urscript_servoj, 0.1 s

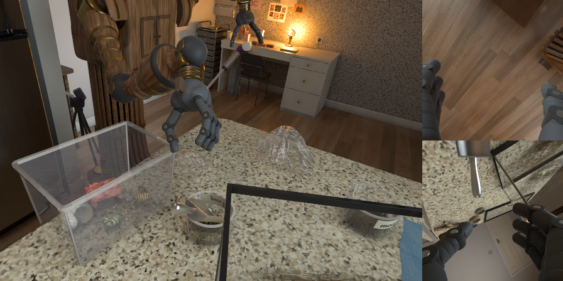R joints 50 24 75 -16 -88 -23, 735 -571 271, 44 -62 -65, 89 22 39, 53, tips 0 -36 145, 23 34 146, 0 34 146, -23 34 147. L joints 10 110 131 105 -71 74, 426 372 310, 25 -5 -97, -80 -57 -18, 126, tips 0 76 145, 23 -74 147, 0 -74 147, -23 -74 147. Torso joints 788. Camera 1024 -1010 585, -41 76 -50, 85 52 8
servoj([0.8743, 0.4108, 1.3169, -0.2742, -1.5406, -0.3930]) # right
rq_move(147) # right
set_thumb([0.000, -0.036, 0.145]) # right
set_index([0.023, 0.034, 0.146]) # right
set_middle([0.000, 0.034, 0.146]) # right
set_ring([-0.023, 0.034, 0.147]) # right
servoj([0.1690, 1.9261, 2.2898, 1.8253, -1.2400, 1.2963]) # left
rq_move(0) # left
set_thumb([0.000, 0.076, 0.145]) # left
set_index([0.023, -0.074, 0.147]) # left
set_middle([0.000, -0.074, 0.147]) # left
set_ring([-0.023, -0.074, 0.147]) # left
set_torso([0.788])

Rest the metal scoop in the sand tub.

servoj([0.8758, 0.4103, 1.3114, -0.2762, -1.5383, -0.3911]) # right
rq_move(146) # right
set_thumb([0.000, -0.037, 0.145]) # right
set_index([0.023, 0.035, 0.146]) # right
set_middle([0.000, 0.035, 0.146]) # right
set_ring([-0.023, 0.035, 0.147]) # right
servoj([0.1489, 1.9634, 2.2866, 1.8440, -1.2020, 1.2875]) # left
